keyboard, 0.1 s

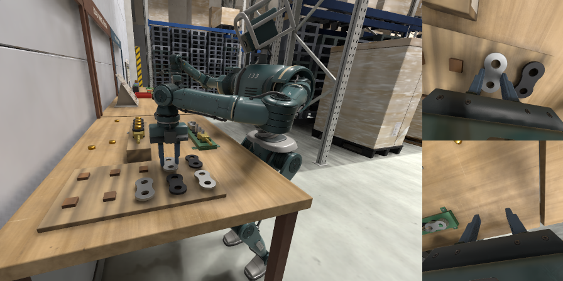R -213 143 1231, 0 100 -1, -28 1 96, 55. L -123 272 556, 0 100 1, 94 0 34, 34. Base. Camera 307, 1 33 94, 100 -4 0

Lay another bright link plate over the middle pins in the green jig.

L> r10 w1 x34
